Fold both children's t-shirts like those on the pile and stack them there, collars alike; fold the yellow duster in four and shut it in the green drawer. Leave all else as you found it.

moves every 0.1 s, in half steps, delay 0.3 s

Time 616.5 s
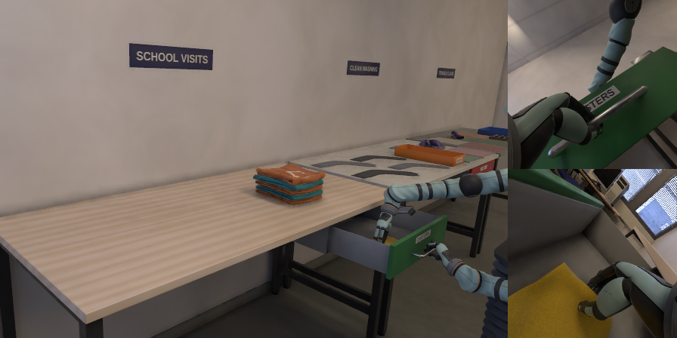C513 R634660647498600498433497426019t513523605i518555605m504555605e720602662 L670657624459540582529591470000t513464603i518458605m504467600e734645522

R500494494t500498500i500501500m500501500
R500494494t500493500i500506500m500507500
R500494494t500494500i500506500m500506500
R502492496
R504490496
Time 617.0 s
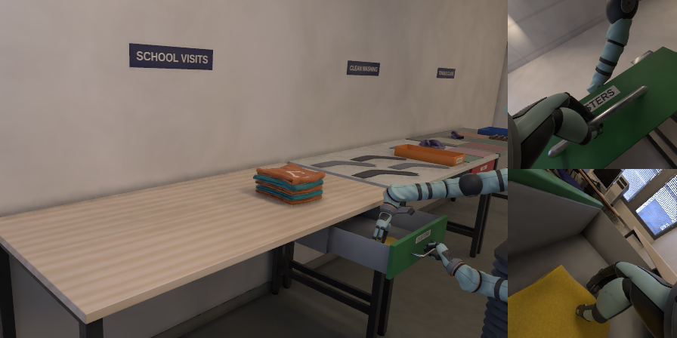C513 R633660646498600498433497426032t513517605i518562606m504562605e719601660 L670657624459540582529591470000t513464603i518458605m504467600e734645522

R504482498
R504474498
R506470500
R506470500
R506472498
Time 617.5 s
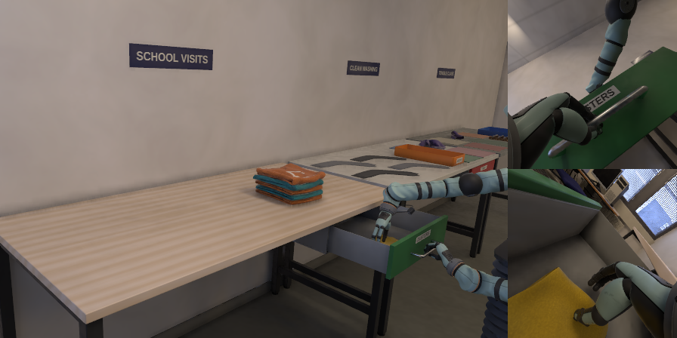C513 R633658646498600498433497426043t512512605i518567605m504568605e719600660 L670657624459540582529591470000t513464603i518459605m504467600e734646522

R508470500
R518460512e513484534
R530450523502500498500e521480550
R536446525504500496500e523478550
R535448527504500496500e523478546
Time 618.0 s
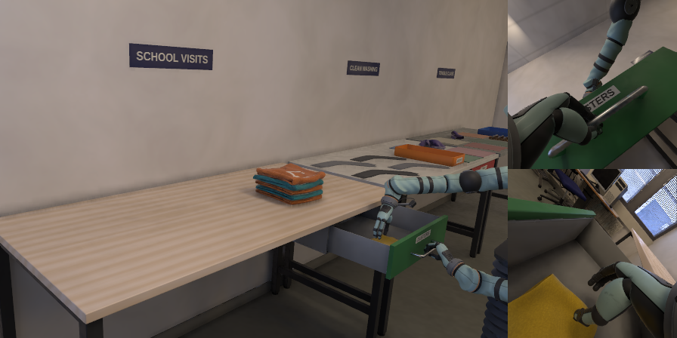C513 R634650647498600498433497426043t512511605i518568605m504568605e722597669 L670657624460540582529591470000t513464603i518458605m504467600e734645522

R533446527502500496500
R533446527502498494500
R533446527504498494500
R532450525
R520468514502500498500
